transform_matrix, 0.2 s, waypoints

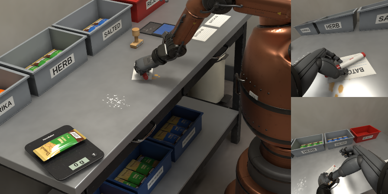R 418 -271 293, 70 24 -67, 13 -97 -20, 81, tips 13 -10 103, 18 89 104, 3 90 105, -11 90 102. L 511 -256 15, -1 -55 -84, -100 2 0, 13, tips 13 -22 104, 12 -55 105, 6 -38 52, -8 -36 47. Camera 813 1327 974, -16 -82 -56, -97 23 -6
right matrix: 0.702 0.134 0.699 0.418 -0.051 -0.970 0.237 -0.271 0.710 -0.202 -0.674 0.293; gripper: 0.081; thumb: 0.013 -0.010 0.103; index: 0.018 0.089 0.104; middle: 0.003 0.090 0.105; ring: -0.011 0.090 0.102
left matrix: -0.011 -1.000 -0.013 0.511 -0.836 0.016 -0.548 -0.256 0.548 0.005 -0.836 0.015; gripper: 0.013; thumb: 0.013 -0.022 0.104; index: 0.012 -0.055 0.105; middle: 0.006 -0.038 0.052; ring: -0.008 -0.036 0.047

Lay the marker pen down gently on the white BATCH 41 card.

right matrix: 0.702 0.133 0.699 0.418 -0.051 -0.970 0.236 -0.271 0.710 -0.201 -0.675 0.293
left matrix: -0.011 -1.000 -0.013 0.510 -0.836 0.016 -0.548 -0.257 0.548 0.005 -0.836 0.015; gripper: 0.016; thumb: 0.013 -0.018 0.104; index: 0.012 -0.061 0.105; middle: 0.006 -0.037 0.057; ring: -0.008 -0.035 0.050
